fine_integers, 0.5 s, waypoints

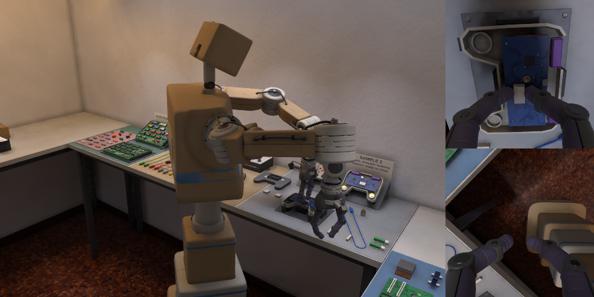R 323 -316 141, 0 0 -100, -100 2 0, 15, tips 0 -16 146, 0 16 147. L 416 60 57, 1 0 -100, 76 65 0, 12, tips 0 14 146, 0 -15 146. Base. Camera -173 -1243 793, 17 92 -35, 98 -19 0
32311,-31630,14082,-21973,22410,-47,1504,0,-1597,14621,0,1567,14672,41628,6024,5740,13106,28497,31,1170,0,1380,14637,0,-1450,14648,0,0,0

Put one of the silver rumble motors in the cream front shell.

32308,-31636,14081,-21977,22413,-54,1498,0,-1556,14546,0,1605,14647,41644,6056,6496,13105,28498,30,2418,0,2269,14627,0,-2173,14633,-1,-2,0
